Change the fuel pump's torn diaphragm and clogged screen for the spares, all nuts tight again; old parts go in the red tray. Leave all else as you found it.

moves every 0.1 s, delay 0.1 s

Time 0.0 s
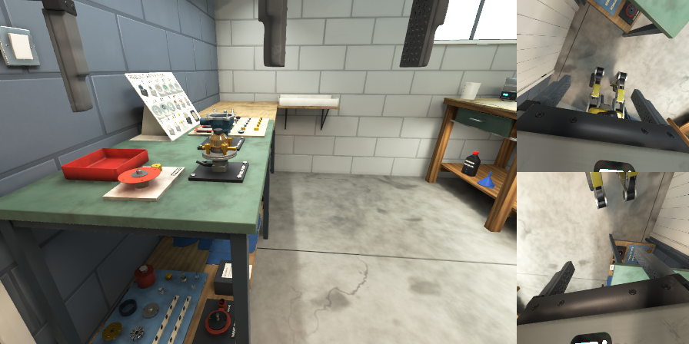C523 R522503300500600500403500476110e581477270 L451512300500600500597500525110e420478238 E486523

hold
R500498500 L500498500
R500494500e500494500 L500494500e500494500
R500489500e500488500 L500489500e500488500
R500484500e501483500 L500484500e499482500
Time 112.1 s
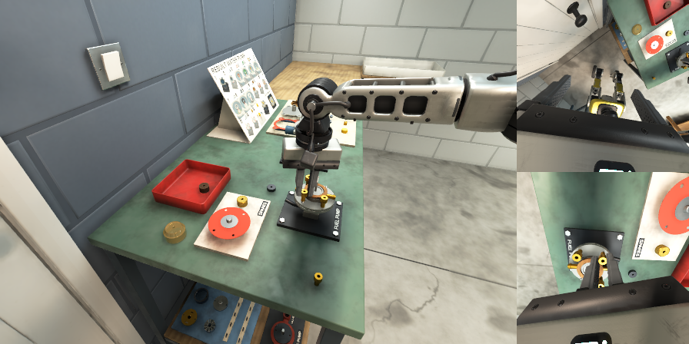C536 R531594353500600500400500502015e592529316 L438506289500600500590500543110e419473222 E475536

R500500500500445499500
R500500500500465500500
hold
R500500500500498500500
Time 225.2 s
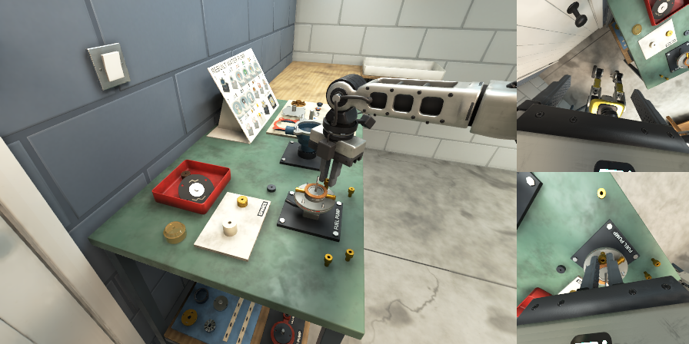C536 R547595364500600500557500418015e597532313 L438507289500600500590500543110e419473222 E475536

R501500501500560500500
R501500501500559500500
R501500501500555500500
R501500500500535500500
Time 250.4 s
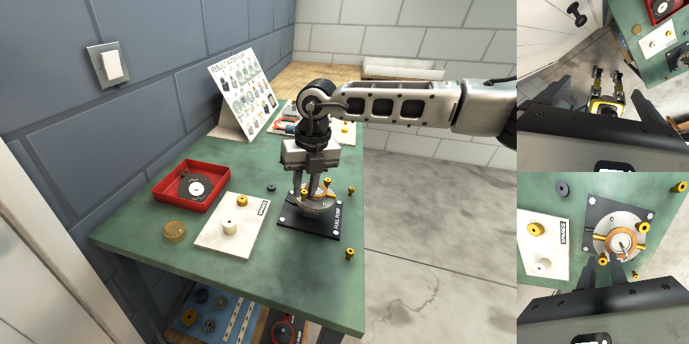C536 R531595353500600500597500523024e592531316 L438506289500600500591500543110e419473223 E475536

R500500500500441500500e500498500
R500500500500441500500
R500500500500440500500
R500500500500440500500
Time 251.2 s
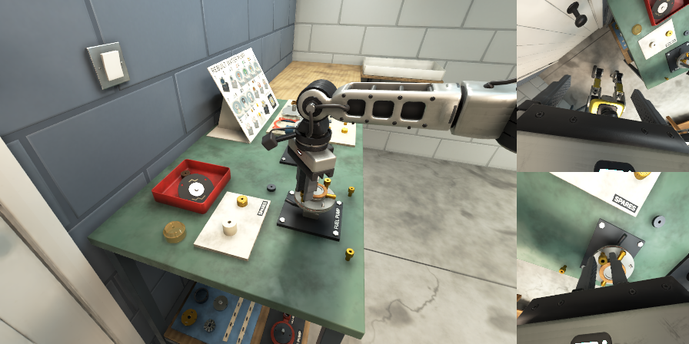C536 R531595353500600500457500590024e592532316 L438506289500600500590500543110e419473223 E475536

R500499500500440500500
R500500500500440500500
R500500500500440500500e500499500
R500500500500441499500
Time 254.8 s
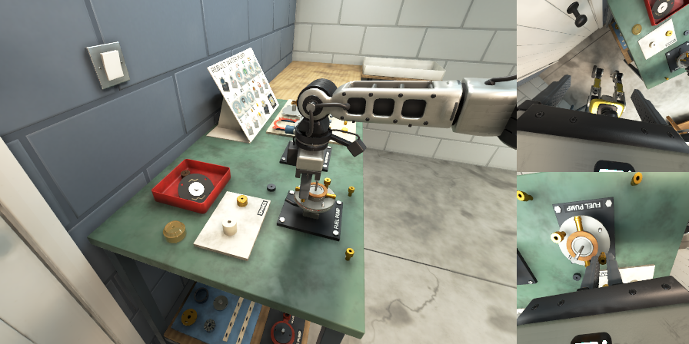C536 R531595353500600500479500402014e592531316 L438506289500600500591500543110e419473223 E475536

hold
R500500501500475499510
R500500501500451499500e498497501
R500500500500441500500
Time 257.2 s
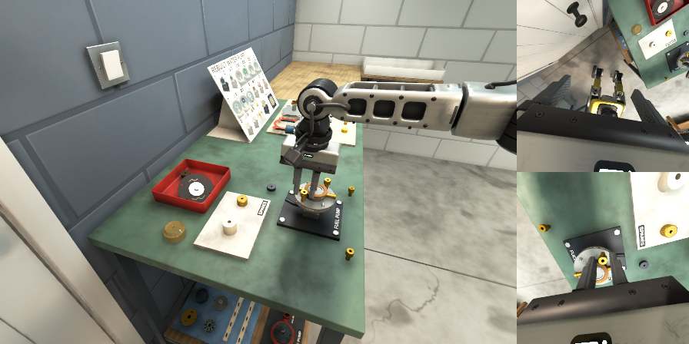C536 R531595353500600500403500524024e593533316 L438506289500600500591500542110e419473223 E475536

R500500501500440499500
R500500500500441500500
R500500500500449500485
R500500500500490500500e500499500
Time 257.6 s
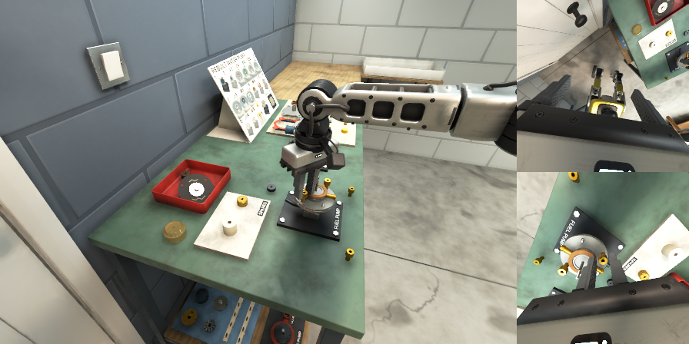C536 R531595353500600500420500441024e592533316 L438506289500600500590500543110e419473222 E475536

R500500500500534500500
R500500500500555500500
R500500500500559500500e501498499
R500500500500560500500
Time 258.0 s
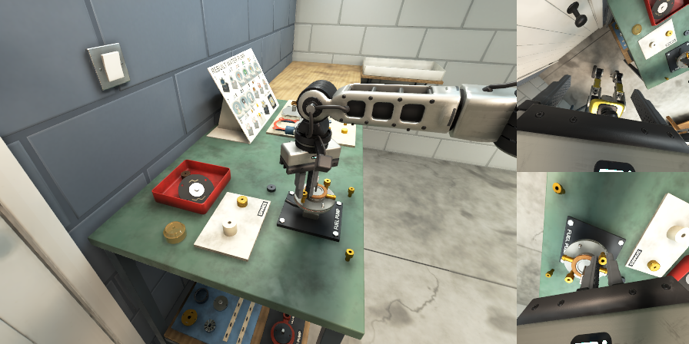C536 R531595353500600500401500483014e592533316 L438507289500600500590500543110e419473222 E475536

R500500501500560500500
R500500501500560500500
R500500501500560500500e500498500
R500500500500560500500
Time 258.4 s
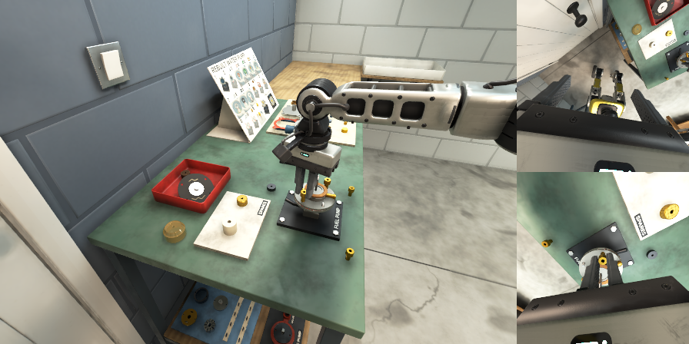C536 R531595353500600500425500567014e592533316 L438506289500600500591500543110e419473223 E475536

R500500500500560500500
R500500500500559500500
R500500501500559500500e501497499
R500500501500560500500
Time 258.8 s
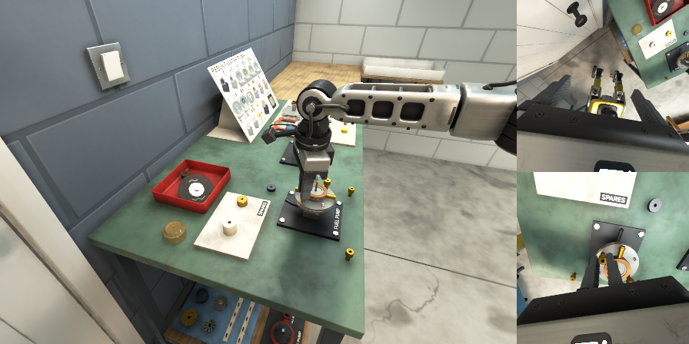C536 R531595353500600500504500600014e592533316 L438506289500600500590500543110e419473223 E475536

R500500501500560500500
R500500500500560500500
R500500500500560500500e500498500
R500500501500560500500
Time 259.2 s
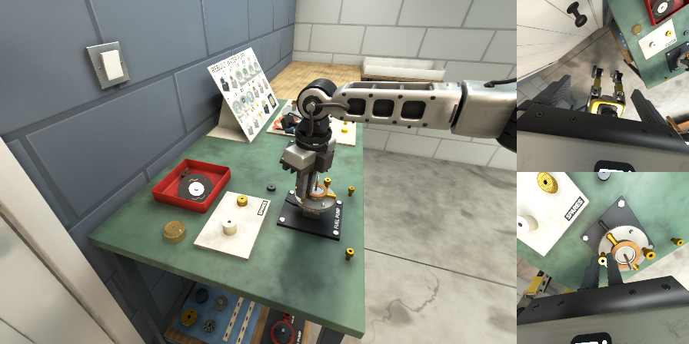C536 R531595353500600500581500559014e592532316 L438506289500600500591500543110e419473223 E475536

R500500501500559500500
R500500501500559500500
R500500500500560500500e501497499
R500500500500560500500
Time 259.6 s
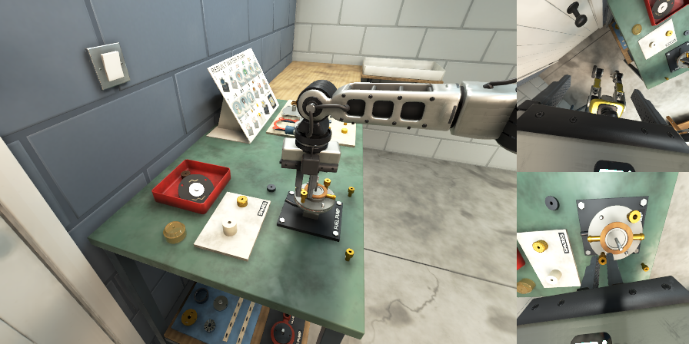C536 R531595353500600500597500475014e592532316 L438506289500600500590500543110e419473223 E475536

R500500500500560500500
R500500501500560500500
R500500501500560500500e498497501
R500500501500559500500
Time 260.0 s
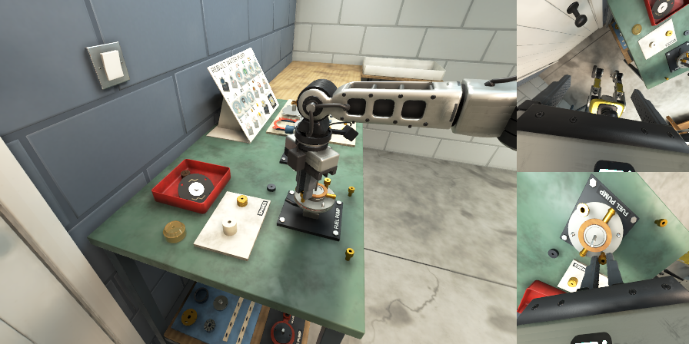C536 R531595353500600500541500409014e592531316 L438506289500600500591500543110e419473223 E475536

R500500500500555500500
R500500500500535500500
R500500500500513500500
hold
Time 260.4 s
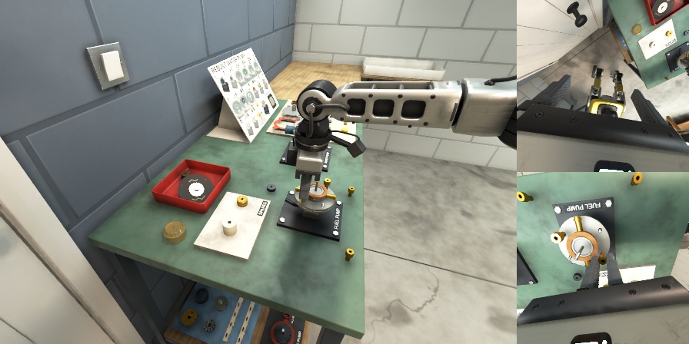C536 R531595353500600500478500402014e592531316 L438506289500600500590500543110e419473223 E475536

hold
R500500501500475500510
R500500501500450500500
R501500500500441500500e500500500
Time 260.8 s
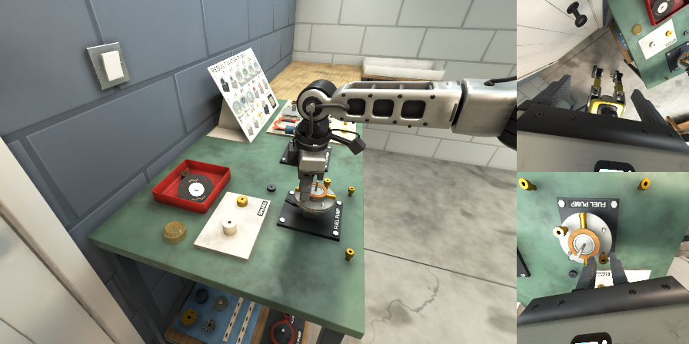C536 R531595353500600500502500400024e592531316 L438506289500600500590500543110e419473223 E475536

R501500499500441500500
R500500499500440500500
R500501500500440500500
R500500501500440500500e498498501
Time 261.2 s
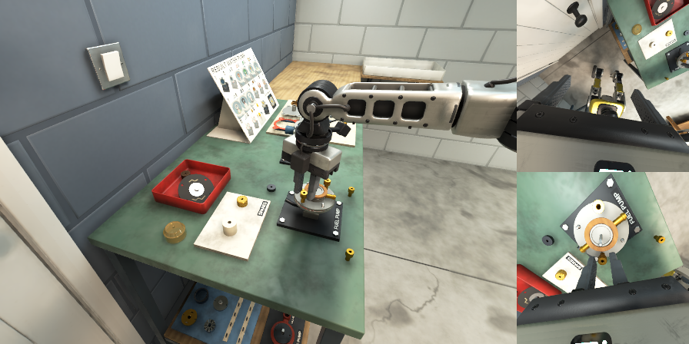C536 R531595353500600500579500439024e592532316 L438506289500600500590500543110e419473223 E475536

R500500500500441500500
R499499500501441500500
R500500500500440500500
R500500500500440500500
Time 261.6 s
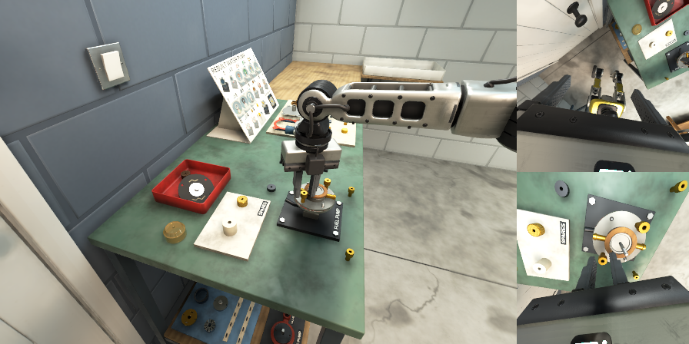C536 R531595353500600500597500523024e592532316 L438506289500600500590500543110e419473223 E475536

R500500500500440500500e500499500
R500500500500440500500
R500500500500440500500
R500501500500441500500
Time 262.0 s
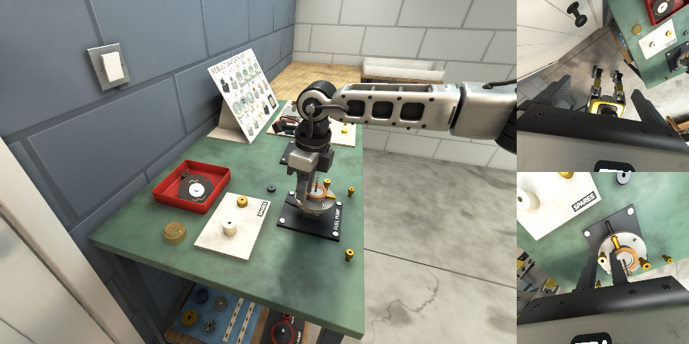C536 R531596353500600500543500590024e592532316 L438507289500600500590500543110e419473222 E475536

R500500500500441500500e501499499
R500500500500440500500
R500499500500440500500
R500500500500440500500
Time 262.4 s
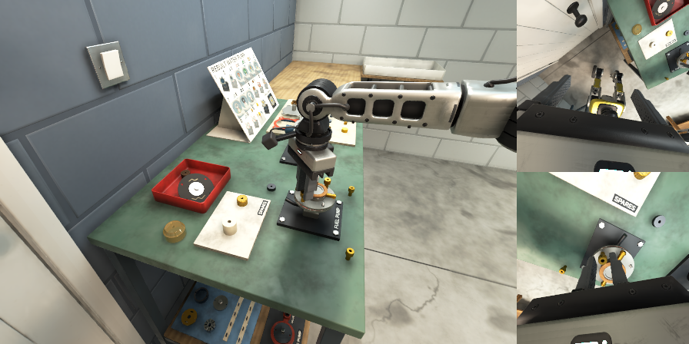C536 R531595353500600500457500590024e592532316 L438506289500600500590500543110e419473223 E475536

R500500500500440500500e500499500
R500500500500441500500
R500500500500441500500
R500501500500440500500
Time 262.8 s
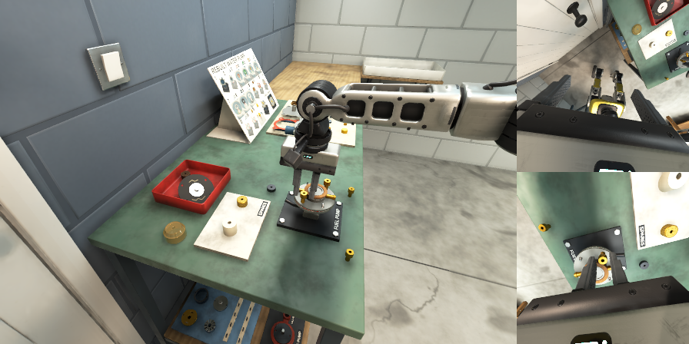C536 R531595353500600500406500534024e592533316 L438507289500600500591500543110e419473222 E475536

R500500500500440500500e500500500
R500500500500440500500
R500500500500449500485
R501500500500490500500
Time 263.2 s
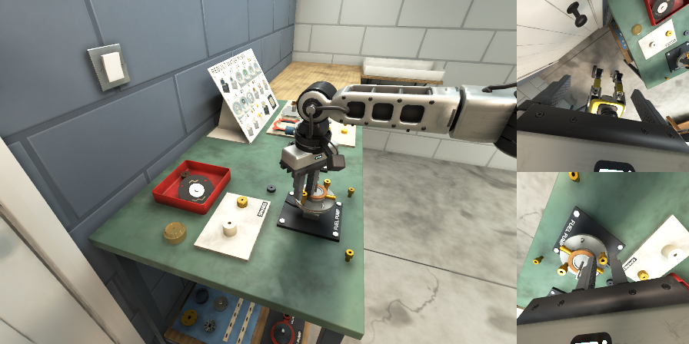C536 R531596353500600500420500440019e592534316 L438507289500600500590500543110e419473222 E475536

R501500500500534500500e499496500
R501500500500555500500
R500500500500560500500
R500500500500560500500
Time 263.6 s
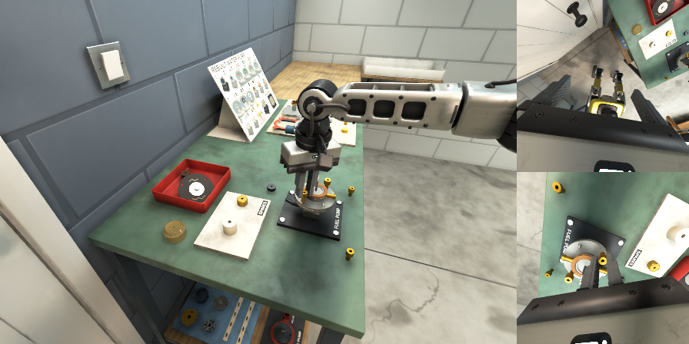C536 R531595353500600500404500472015e593532316 L438506289500600500590500543110e419473223 E475536

R500500500500560500500
R500500500499560500500
R500500500499560500500e498497501
R500500500500560500500
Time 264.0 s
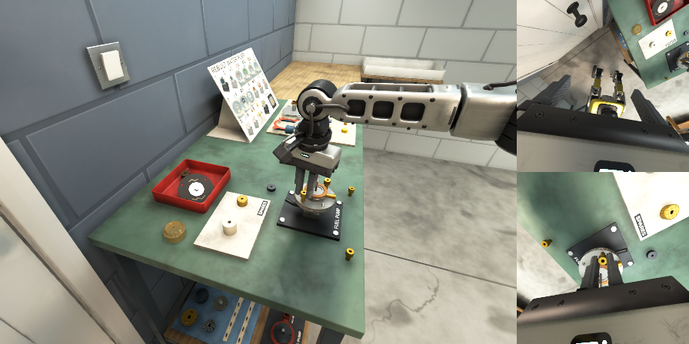C536 R531595353500600500425500566015e592533316 L438506289500600500591500543110e419473223 E475536

R500500500500559500500
R500500500500559500500
R500500500500560500500
R500500501500560500500e498497501
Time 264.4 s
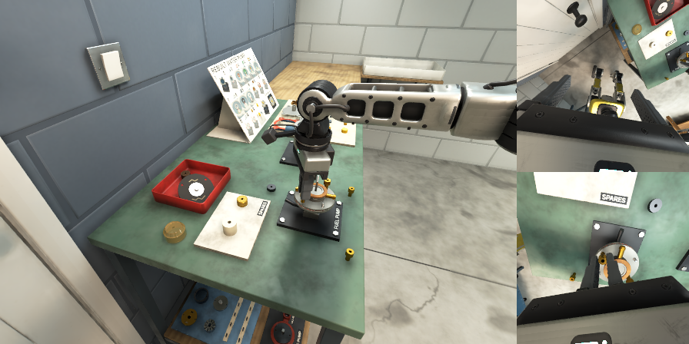C536 R531595353500600500504500600015e592533316 L438506289500600500590500543110e419473223 E475536

R500500501500560500500
R500500501500560500500
R500500501500560500500
R500500501500560500500
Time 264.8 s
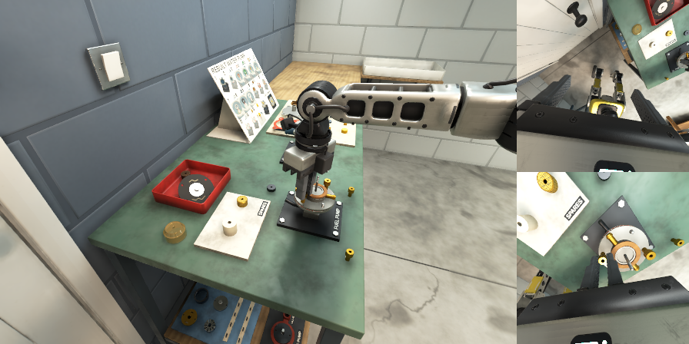C536 R531595353500600500580500559015e592532316 L438506289500600500590500543110e419473223 E475536

R500500501500559500500e501497499
R500500501500559500500
R500500501500560500500
R500500501500560500500
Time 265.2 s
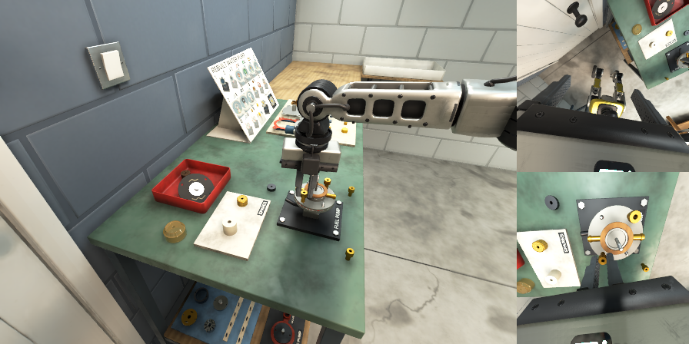C536 R531595353500600500597500475015e592531316 L438506289500600500590500543110e419473223 E475536

R501500501500560500500e500498500
R501500501500560500500
R501500501500560499500
R501500501500560499500
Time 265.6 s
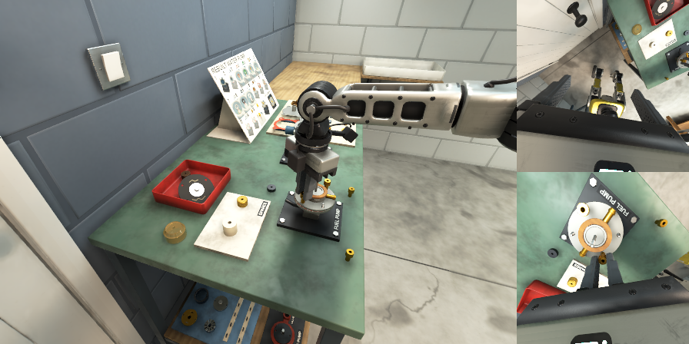C536 R531596353500600500541500409015e592532316 L438507289500600500591500543110e419473223 E475536

R501500501500556500500e499496500
R501500501500535500500
hold
hold
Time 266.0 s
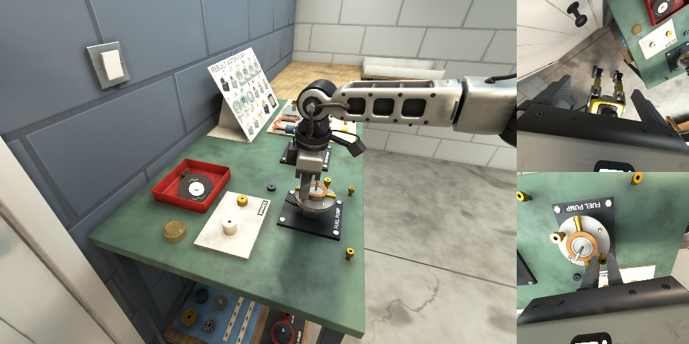C536 R531595353500600500478500402015e592530316 L438506289500600500590500543110e419473223 E475536

R501500500500500500500
hold
R501500500500496500510
R501500500500475499509
R501500501500452499500
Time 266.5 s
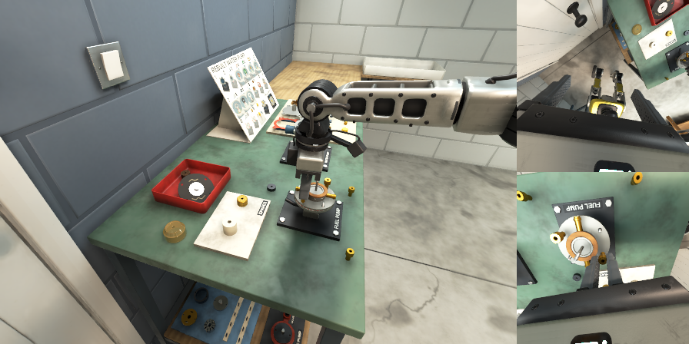C536 R531595353500600500484500401015e592530316 L438506289500600500591500543110e419473223 E475536

R501500501500442500500
R501500501500440500500
R501500501501440500500e500499500
R500500500500440500500
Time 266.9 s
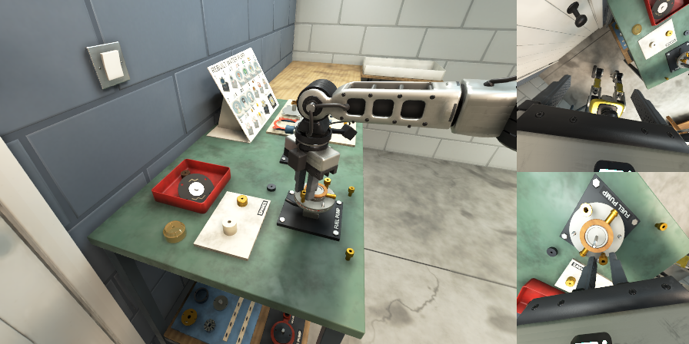C536 R531595353500600500555500416024e592531316 L438506289500600500591500543110e419473223 E475536

R499499499500440500500
R499500499500440500500
R500500500500440500500
R500500500500441500500e500499500
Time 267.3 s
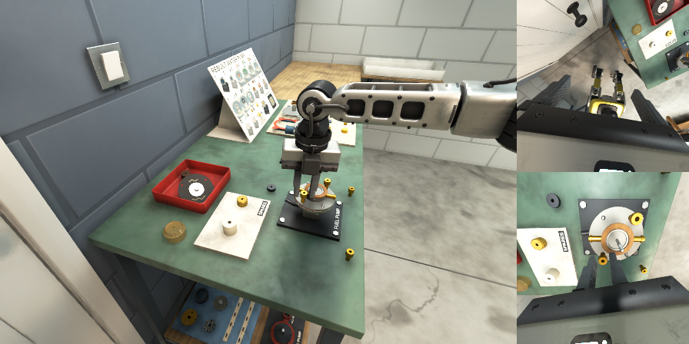C536 R531595353500600500600500502024e592532316 L438506289500600500590500543110e419473222 E475536

R500500500500441500500
R500500500500440500500
R500501500500440500500
R500500500500440500500e500500500
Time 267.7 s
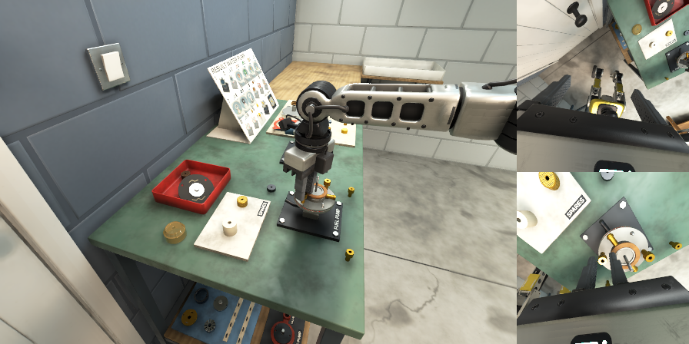C536 R531596353500600500562500579024e592532316 L438507289500600500590500543110e419473222 E475536

R500500500500440500500
R500500500500440500500
R500500500500441500500e501499499
R500500500500441500500
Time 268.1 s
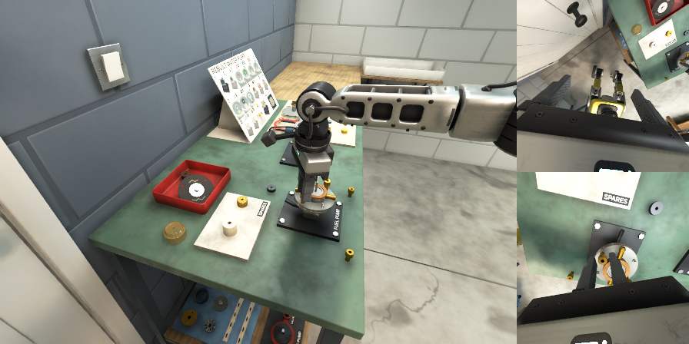C536 R531596353500600500477500597024e592533316 L438507289500600500590500543110e419473222 E475536

R500499500500440500500
R500500500500440500500
R500500500500440500500e500499500
R500500500500440500500
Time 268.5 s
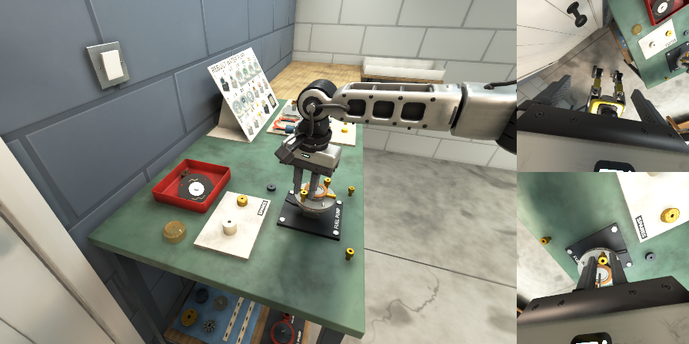C536 R531595353500600500410500543024e592533316 L438506289500600500591500542110e419473223 E475536

R500500500500440500500
R500501500500449500476
R500500501500489500500
R500500500500533500500e498497501
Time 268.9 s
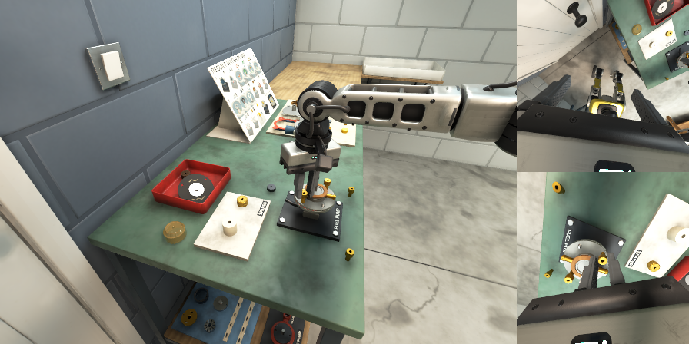C536 R531595353500600500405500470014e592533316 L438506289500600500590500543110e419473222 E475536

R500500500500554500500
R500500500500557500500
R500500500500558500500
R500500500500558500500
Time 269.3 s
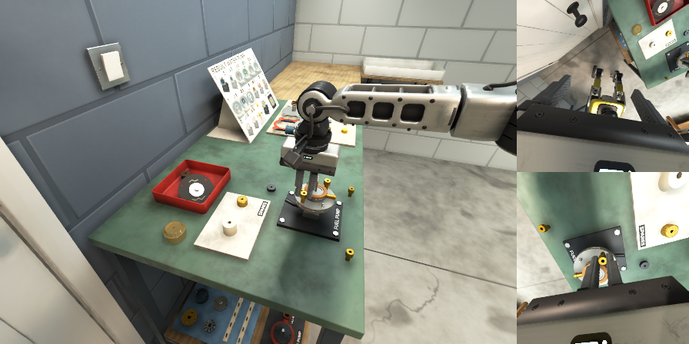C536 R531596353500600500410500544014e592533316 L438507289500600500590500543110e419473222 E475536

R500500500500558500500e498497501
R500500500500558500500
R500500500500558500500
R500500500500558500500
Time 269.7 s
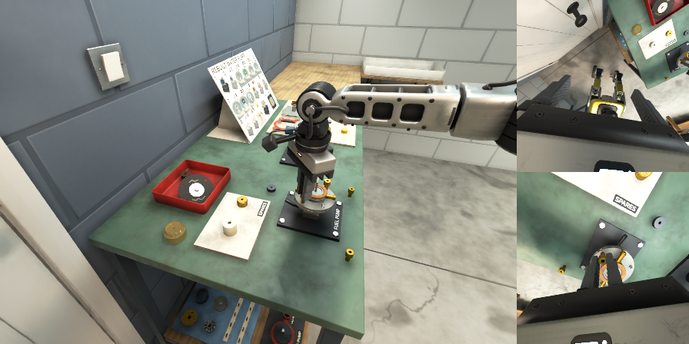C536 R531596353500600500476500597014e592533316 L438507289500600500590500543110e419473222 E475536

R500500500500558500500e501498499
R500500501500557501500
R500500501500557501500
R500500501500558500500
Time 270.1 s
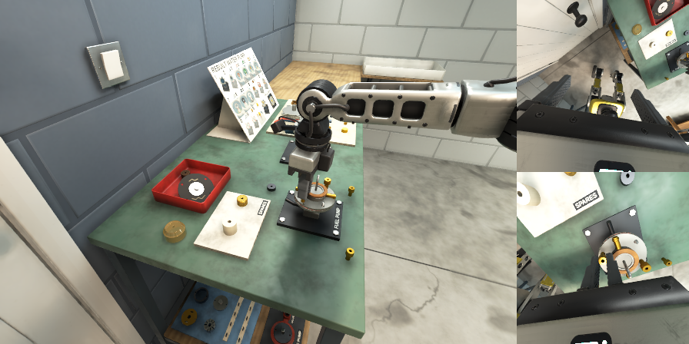C536 R531595353500600500558500582014e592532316 L438506289500600500590500543110e419473223 E475536

R500500501500558500500e500498500
R500500501500558500500
R500500501500558500500
R500500501500557500500
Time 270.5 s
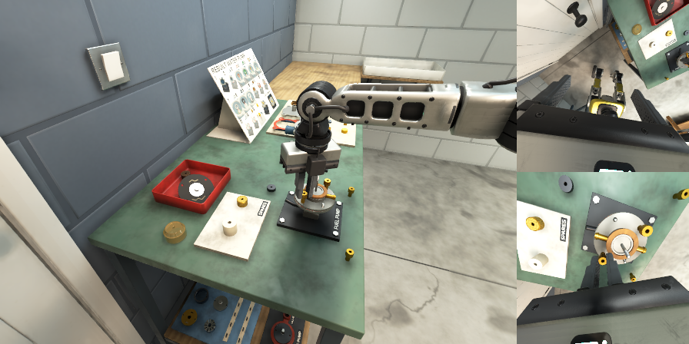C536 R531596353500600500600500509014e592532316 L438506289500600500591500543110e419473223 E475536

R500500500500549500500e501497499
R500500500500538500500
R500500500500523500500
hold
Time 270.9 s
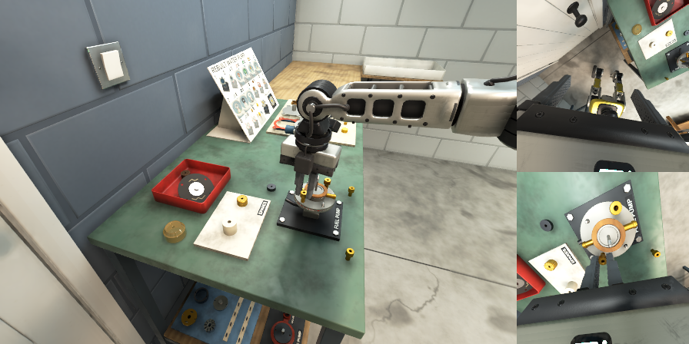C536 R531595353500600500586500448014e592531316 L438506289500600500590500543110e419473223 E475536

hold
hold
R500500500500519500500
R500500500500535500500
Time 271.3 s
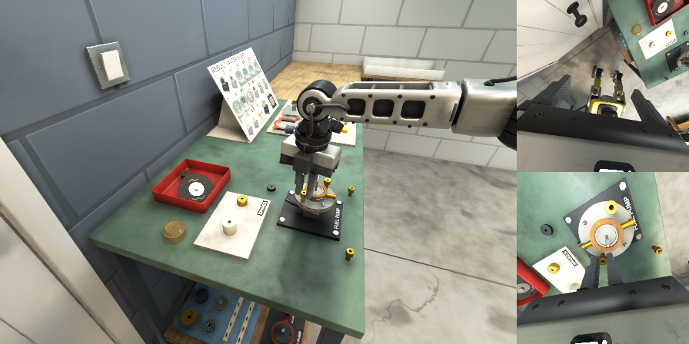C536 R531595353500600500582500443015e592531316 L438506289500600500591500543110e419473223 E475536

R500500500500527500500
hold
hold
hold
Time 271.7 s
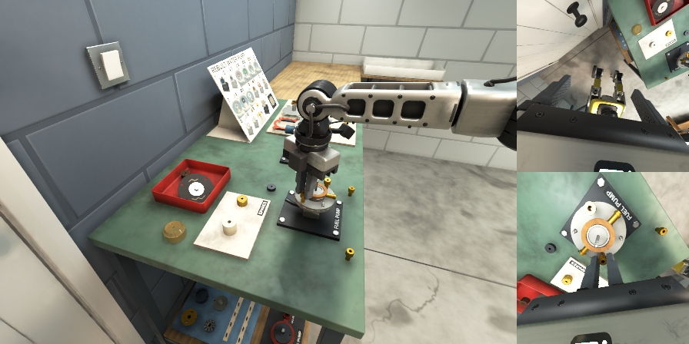C536 R531595353500600500561500421014e592531316 L438506289500600500591500543110e419473223 E475536

R500500500500500500511
hold
hold
hold
R500494500
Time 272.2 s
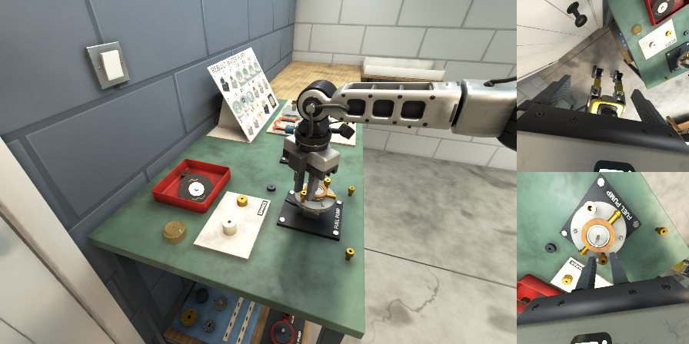C536 R531595353500600500561500421025e592531316 L438506289500600500590500543110e419473223 E475536

R500485500
R501476499500497500500
R503470497500492500500
R507474491500479500500
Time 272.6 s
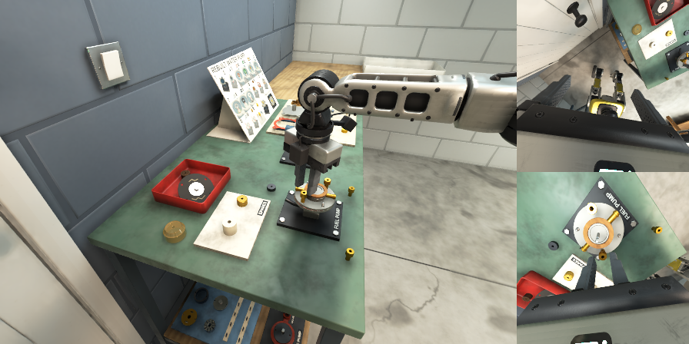C536 R531589353500600500562500422025e593530315 L438506289500600500590500543110e419473223 E475536

R513484484500462500500e514495490
R517493479500450500500e521499485
R518498478500445500500e521502484
R518500478500444500500
